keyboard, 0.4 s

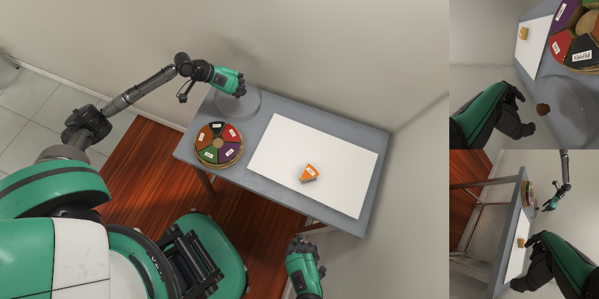R 182 696 -18, 60 70 39, -54 0 84, 51, tips 15 2 124, 15 92 125, 6 43 74, -10 40 66, -21 39 59. L -2 705 528, 37 76 53, -81 0 58, 32, tips 15 -14 125, 15 -79 126, 6 -44 74, -10 -40 66, -21 -39 60. Base. Camera 819, -6 92 38, 100 6 0

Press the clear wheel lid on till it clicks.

L> d1 f33 w5 x5 thumb 0 -4 0 index 0 4 0
